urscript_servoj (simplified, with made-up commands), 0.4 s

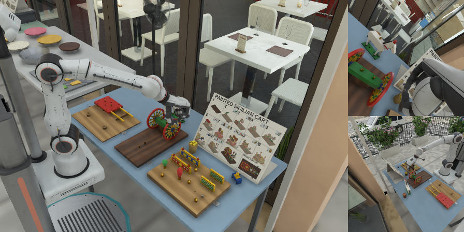R joints 25 -5 116 10 36 -55, 572 -191 148, 5 -19 -98, 100 6 4, 0, tips 25 52 155, 26 80 156, 10 63 89, -14 60 80, -32 60 72. Torso joints 386. Base. Camera -170 -1114 1048, 50 64 -59, 80 -59 3
servoj([0.4379, -0.0859, 2.0260, 0.1793, 0.6215, -0.9515])
rq_move(255)
set_thumb([0.025, 0.052, 0.155])
set_index([0.026, 0.080, 0.156])
set_middle([0.010, 0.063, 0.089])
set_ring([-0.014, 0.060, 0.080])
set_little([-0.032, 0.060, 0.072])
set_torso([0.386])
set_base([0.000, 0.000, 0.0000])

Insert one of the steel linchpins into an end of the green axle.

servoj([0.3999, -0.0611, 2.0432, 0.2968, 0.6043, -1.0865])
set_thumb([0.025, 0.055, 0.153])
set_index([0.027, 0.076, 0.154])
set_middle([0.009, 0.064, 0.090])
set_ring([-0.014, 0.061, 0.080])
set_little([-0.031, 0.059, 0.073])
